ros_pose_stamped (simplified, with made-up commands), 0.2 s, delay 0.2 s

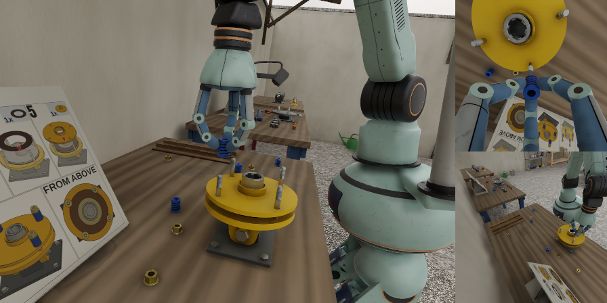R 332 368 1029, -2 -1 -100, 3 100 -1, 17, tips 0 -16 146, 15 9 146, -14 8 146. Base. Camera 230 812 1145, 20 -94 -28, -97 -24 11
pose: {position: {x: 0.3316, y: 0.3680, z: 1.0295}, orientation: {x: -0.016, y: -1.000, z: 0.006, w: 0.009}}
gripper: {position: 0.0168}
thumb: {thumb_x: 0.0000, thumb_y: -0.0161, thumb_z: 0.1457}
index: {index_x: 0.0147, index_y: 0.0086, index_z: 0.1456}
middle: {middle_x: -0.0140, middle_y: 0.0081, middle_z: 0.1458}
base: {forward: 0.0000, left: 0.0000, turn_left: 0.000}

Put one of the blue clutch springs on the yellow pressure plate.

pose: {position: {x: 0.3318, y: 0.3679, z: 1.0124}, orientation: {x: -0.016, y: -1.000, z: 0.010, w: 0.009}}
gripper: {position: 0.0023}
thumb: {thumb_x: 0.0000, thumb_y: -0.0086, thumb_z: 0.1425}
index: {index_x: 0.0049, index_y: 0.0024, index_z: 0.1405}
middle: {middle_x: -0.0036, middle_y: 0.0028, middle_z: 0.1406}
